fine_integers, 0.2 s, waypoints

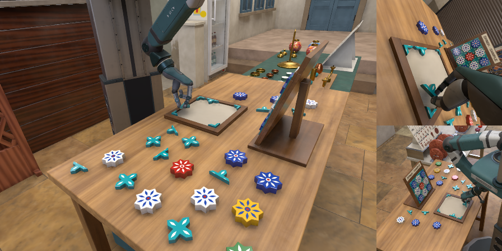R 257 86 44, 21 -19 -96, 71 70 2, 0, tips 15 36 124, 17 56 125, 6 44 70. Base. Camera 954 -259 392, -77 41 -49, 48 87 -4
25662,8633,4391,11116,26393,-1412,0,1523,3639,12408,1661,5600,12547,646,4354,6965,0,0,0

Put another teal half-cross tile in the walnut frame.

25754,8633,2795,11790,26420,-1246,30,1586,3930,12333,1702,5295,12449,642,4348,6997,1,0,10
